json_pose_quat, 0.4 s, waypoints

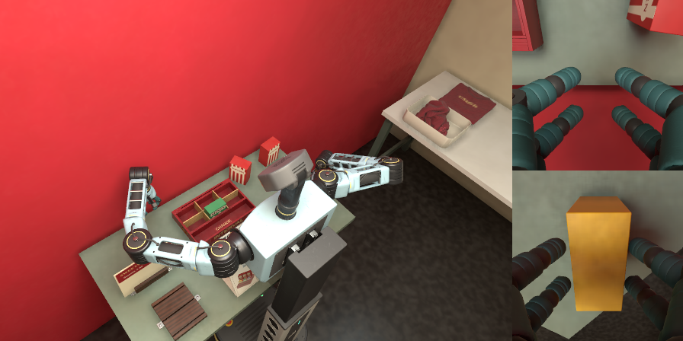R 224 -446 85, 0 0 -100, 65 -76 0, 49, tips 19 -33 131, 19 32 131, -19 32 131, -19 -32 131. L 551 260 176, 0 0 -100, 1 100 0, 26, tips 19 21 131, 19 -21 131, -19 -20 131, -19 21 131. Base. Camera -325 562 1548, 43 -45 -78, -64 -76 9
{"right": {"position": [0.224, -0.446, 0.085], "rotation": [0.002, -0.937, -0.348, 0.001], "gripper": 0.049, "thumb": [0.019, -0.033, 0.131], "index": [0.019, 0.032, 0.131], "middle": [-0.019, 0.032, 0.131], "ring": [-0.019, -0.032, 0.131]}, "left": {"position": [0.551, 0.260, 0.176], "rotation": [0.001, -0.003, -1.000, 0.000], "gripper": 0.026, "thumb": [0.019, 0.021, 0.131], "index": [0.019, -0.021, 0.131], "middle": [-0.019, -0.020, 0.131], "ring": [-0.019, 0.021, 0.131]}, "base": [0.000, 0.000, 0.000]}

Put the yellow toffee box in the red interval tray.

{"right": {"position": [0.225, -0.447, 0.078], "rotation": [0.001, -0.937, -0.348, 0.000], "gripper": 0.052, "thumb": [0.019, -0.034, 0.130], "index": [0.019, 0.034, 0.131], "middle": [-0.019, 0.035, 0.131], "ring": [-0.019, -0.034, 0.131]}, "left": {"rotation": [0.001, -0.003, -1.000, 0.001], "index": [0.019, -0.020, 0.131], "middle": [-0.019, -0.021, 0.131]}}
